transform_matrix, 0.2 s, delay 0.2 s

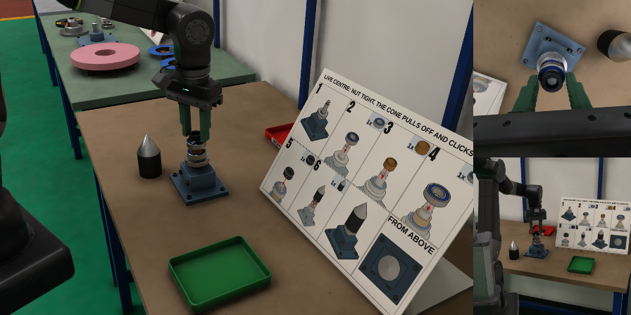R 443 -228 140, 0 0 -100, -16 99 0, 38. Base. Camera -135 -875 595, 63 58 -51, 68 -74 0
matrix: -0.987 -0.164 -0.001 0.443 -0.164 0.987 0.002 -0.228 0.001 0.002 -1.000 0.140; gripper: 0.038
base: 0.000 0.000 0.000

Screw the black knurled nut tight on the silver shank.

matrix: -0.785 -0.620 0.001 0.444 -0.620 0.785 0.000 -0.229 -0.001 0.000 -1.000 0.141
base: 0.000 0.000 -0.001
